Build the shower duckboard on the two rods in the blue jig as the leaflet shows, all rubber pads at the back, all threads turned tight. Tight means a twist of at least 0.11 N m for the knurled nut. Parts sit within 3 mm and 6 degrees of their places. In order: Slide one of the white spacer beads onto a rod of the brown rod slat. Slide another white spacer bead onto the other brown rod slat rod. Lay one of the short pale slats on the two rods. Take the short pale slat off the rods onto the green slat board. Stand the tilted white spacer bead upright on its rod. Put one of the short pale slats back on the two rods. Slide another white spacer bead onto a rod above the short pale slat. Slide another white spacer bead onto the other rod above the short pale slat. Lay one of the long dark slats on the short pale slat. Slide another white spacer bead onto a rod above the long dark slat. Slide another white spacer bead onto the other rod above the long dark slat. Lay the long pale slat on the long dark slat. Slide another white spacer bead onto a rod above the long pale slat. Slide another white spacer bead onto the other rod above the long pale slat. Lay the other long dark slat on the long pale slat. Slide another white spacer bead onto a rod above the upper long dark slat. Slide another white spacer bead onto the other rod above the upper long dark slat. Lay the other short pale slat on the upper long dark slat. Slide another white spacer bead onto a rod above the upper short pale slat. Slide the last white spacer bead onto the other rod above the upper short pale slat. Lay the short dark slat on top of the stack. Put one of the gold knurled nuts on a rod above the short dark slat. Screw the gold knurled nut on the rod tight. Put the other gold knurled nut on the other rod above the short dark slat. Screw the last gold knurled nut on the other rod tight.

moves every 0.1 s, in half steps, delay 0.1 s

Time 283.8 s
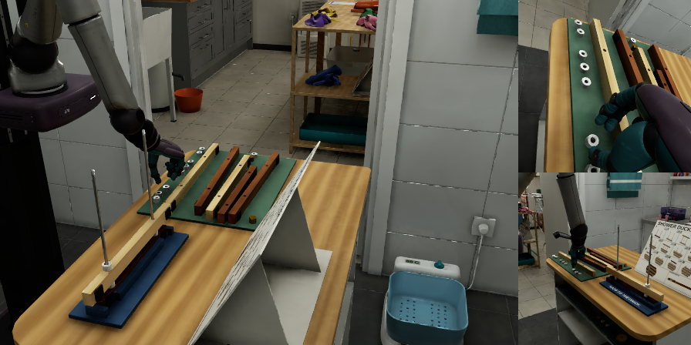C526 R438660571492599508573500569027t515526624i524567625m506567625r490540566l478539560e399525544

hold
R498506501
R498512501
R500522500502500499500
R500528500
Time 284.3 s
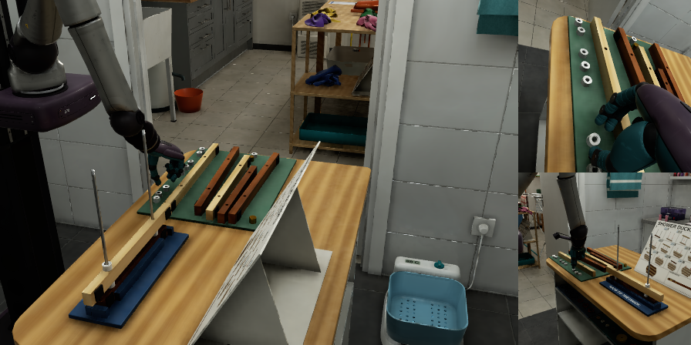C526 R438662571492599508573500569027t515526624i524567625m506567625r490540566l478539560e399527542

R500528500
R498522501
R498512501
hold
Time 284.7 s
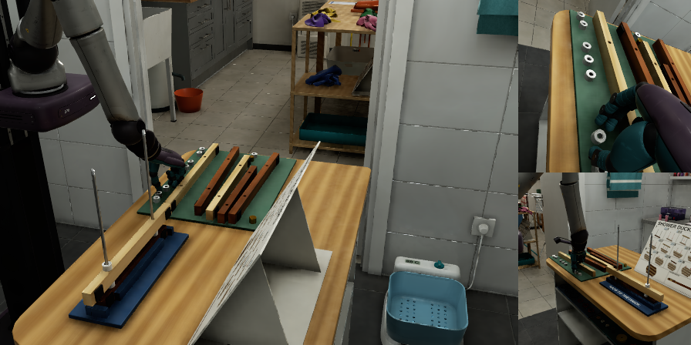C526 R438667571492599509573500569027t515526624i524567625m506567625r490540566l478539560e400532539

hold
Rt500504500i500496500m500496500
hold
Rt500504500i500496500
Rt500504500i500495500m500496500
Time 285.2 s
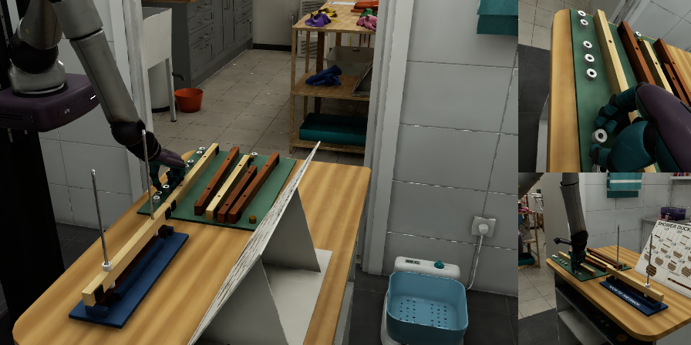C526 R438667571492599509573500569019t515529624i524564625m506564625r490540566l478539560e400532539

Rm500496500
Rt500503500i500495500m500496500
Rt500504500i500496500m500496500
Rm500496500
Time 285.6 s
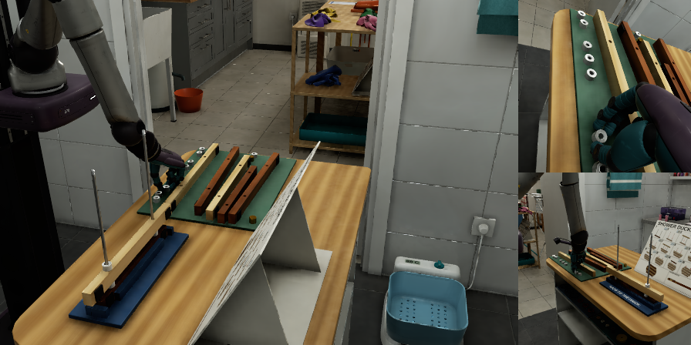C526 R438667571492599509573500569012t515532624i524559626m506560625r490540566l478539560e400532539

Rt500502499i500499499m500499499
Rt501507497i499497498m500497498r500501498l501500498
Rt501513495i499495497m500495497r500500497
Ri499494498l501500497
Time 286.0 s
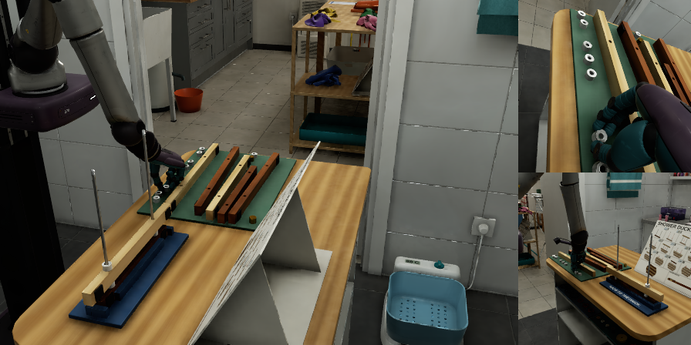C526 R438667571492599509573500569009t515534623i524558625m506559624r490540564l479539558e400532539

Rt501511497r500500497l501500497
Rr500500497
Rl500500498
Rr500500497l500500498
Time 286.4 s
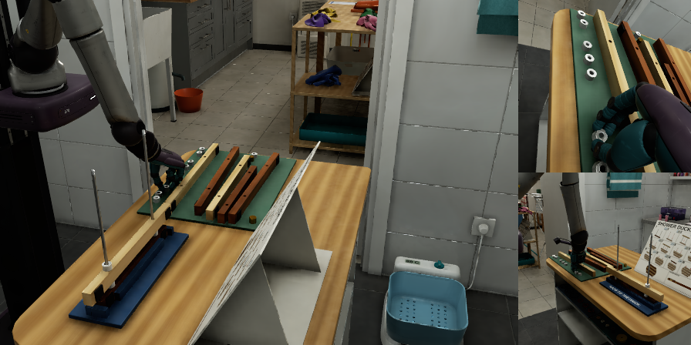C526 R438667571492599509573500569008t515535623i524558625m506559624r490540561l479539555e400532539

hold
Rm499494498r500501497l500501498
R498496501
R498486501
R498472501t501512496i498494498r499501499l500501498
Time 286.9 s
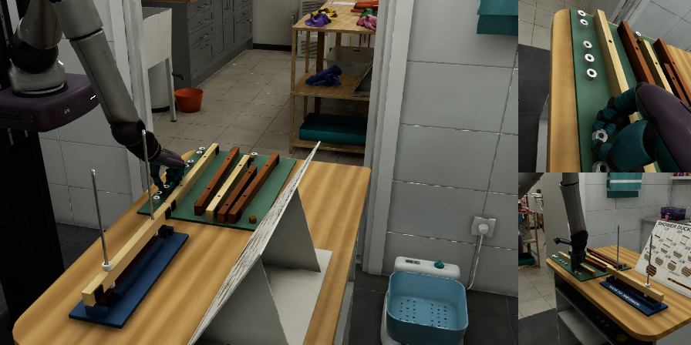C526 R438667571492599509573500569008t515535623i524557625m506559625r490541558l479540553e400531539

R498450501
R499428498
R499410485501506502500r500501499l500501499e471422566
R500402470501514502500e462422570
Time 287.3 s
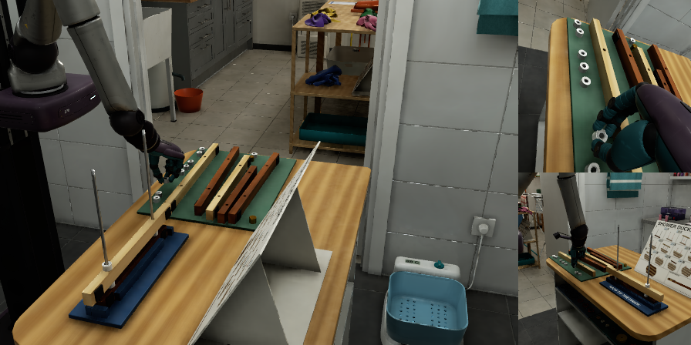C526 R438654570492599509573500568008t515535623i523558625m505559625r490542557l478541551e396521547

R498402449503526503500e453428564
R498402432505532502500
R499404422506538504500
R499404417506540504500
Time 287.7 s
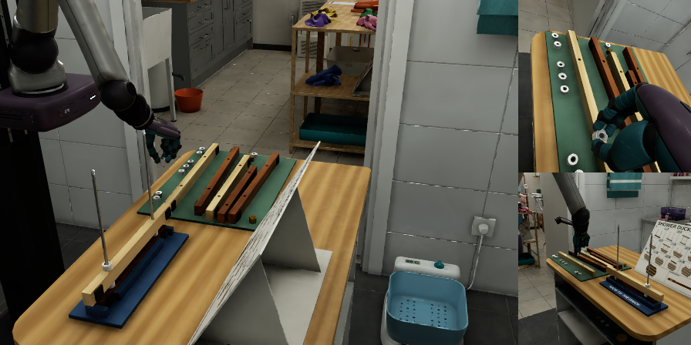C526 R438639561493599512583499556008t515535623i523558625m505559625r490542556l478542551e387508558

R499406417505540502500
R500408413505540502500
R499410411505540502500t500511497m500494497r500501500
R499414406505540502500
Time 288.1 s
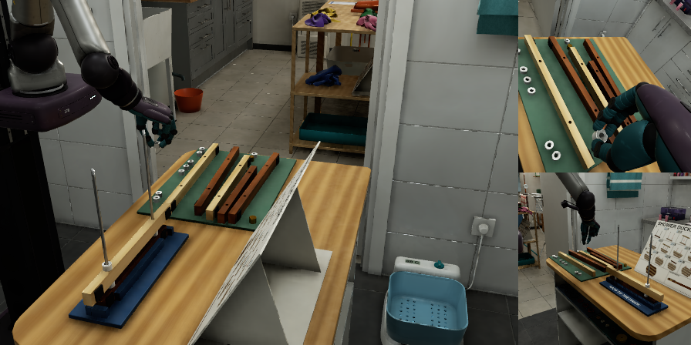C526 R439620544495598517595500530008t515535623i523558625m505559625r490542556l478542551e379502565

R499418404505540502500
R500422402504540500500
R498426398504540500500
R500428396506540500500
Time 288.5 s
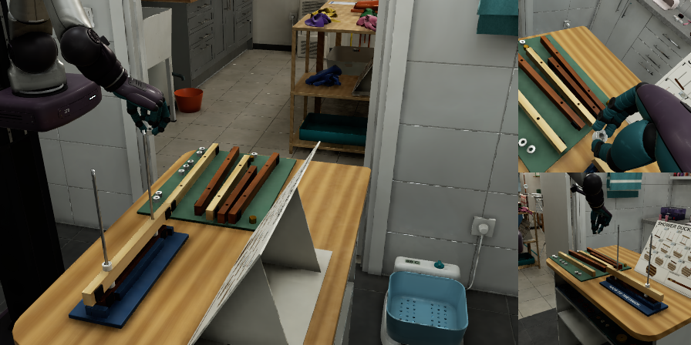C526 R439605526499598521600500505008t515535624i523557625m505558625r490543556l478542551e375500568

R499432394506540500500
R498436396506538500500
R497450407504534499500
R497468424502528499500
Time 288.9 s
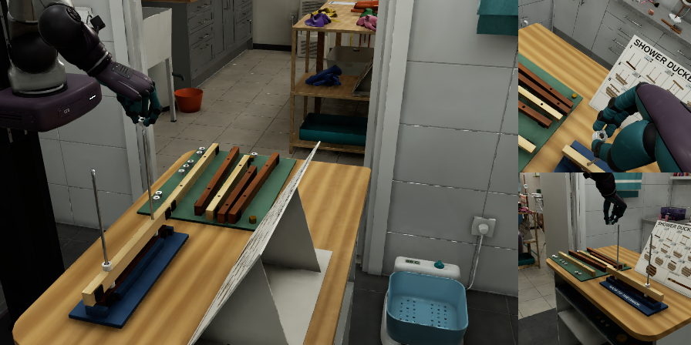C526 R440594507505597525598500481008t515535624i523557625m505558625r490543556l478542551e376501565

R499492451502520499500
R498506473
R498512490
hold
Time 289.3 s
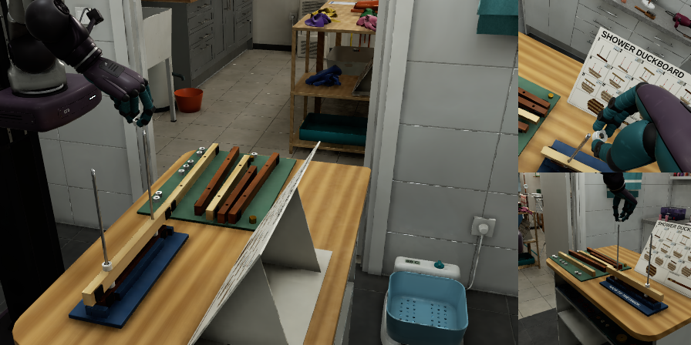C526 R440593500507596526596500472008t515535624i523557625m505558625r490543556l478542551e377503562

R498502501
R498500501500502500500
hold
hold
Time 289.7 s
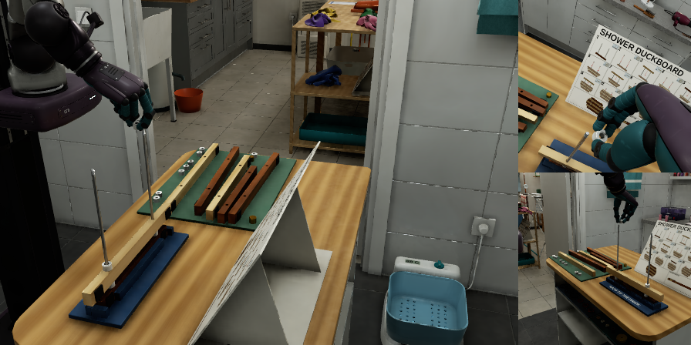C526 R440594500507596525596500472008t515535624i523557625m505558625r490543556l478542551e377503562

R497498503
R498498505
R504500516
R511502524
R511504524
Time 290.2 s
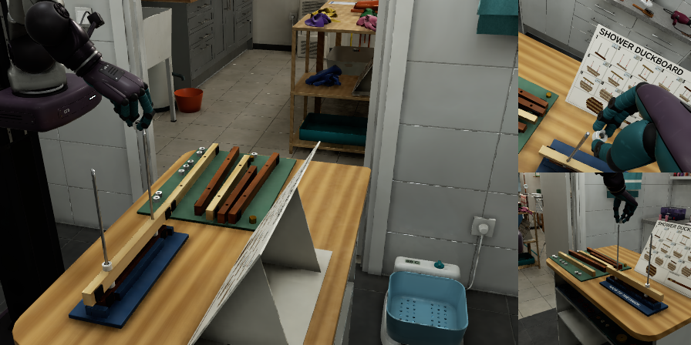C526 R441594502507596526596500471008t515535624i523557625m505558625r490543556l478542551e377503563

R506504515
R501508508
R497514503
R496522501
